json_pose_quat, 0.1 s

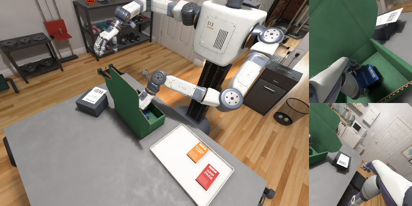R 553 -402 212, 26 5 -97, 95 17 26, 96, tips 15 -12 123, 21 106 124, 4 106 125, -13 107 122, -28 104 102. L 610 -58 40, 2 0 -100, -99 10 -2, 51, tips 14 -11 124, 21 -77 125, 4 -76 125, -13 -76 122, -28 -73 109. Base. Camera 930 329 655, -51 -45 -73, -72 69 8
{"right": {"position": [0.553, -0.402, 0.212], "rotation": [0.082, 0.637, 0.759, 0.103], "gripper": 0.096, "thumb": [0.015, -0.012, 0.123], "index": [0.021, 0.106, 0.124], "middle": [0.004, 0.106, 0.125], "ring": [-0.013, 0.107, 0.122], "little": [-0.028, 0.104, 0.102]}, "left": {"position": [0.610, -0.058, 0.040], "rotation": [0.009, -0.669, 0.743, -0.006], "gripper": 0.051, "thumb": [0.014, -0.011, 0.124], "index": [0.021, -0.077, 0.125], "middle": [0.004, -0.076, 0.125], "ring": [-0.013, -0.076, 0.122], "little": [-0.028, -0.073, 0.109]}, "base": [0.000, 0.000, 0.000]}

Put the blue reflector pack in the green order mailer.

{"right": {"rotation": [0.083, 0.637, 0.759, 0.102]}, "left": {"position": [0.610, -0.057, 0.039], "rotation": [0.009, -0.670, 0.743, -0.007], "gripper": 0.036, "thumb": [0.014, -0.021, 0.124], "index": [0.021, -0.072, 0.125], "middle": [0.004, -0.073, 0.124], "ring": [-0.013, -0.074, 0.122], "little": [-0.028, -0.072, 0.109]}}
